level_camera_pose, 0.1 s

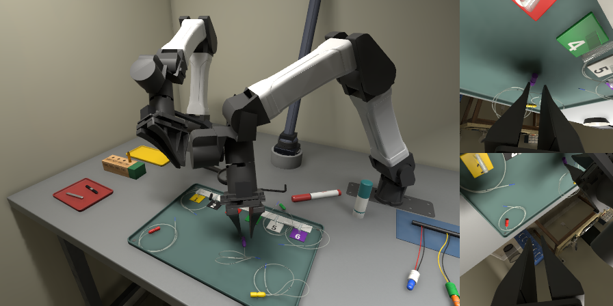R -117 293 525, 13 67 -73, 77 -53 -35, 13. L 29 398 410, 8 86 -50, 100 -7 4, 18. Camera 422, 0 46 89, 100 1 0
R471573381513567427577447465013 L507599352508586450600493504018

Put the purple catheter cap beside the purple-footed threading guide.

L509602352506587452600494503018
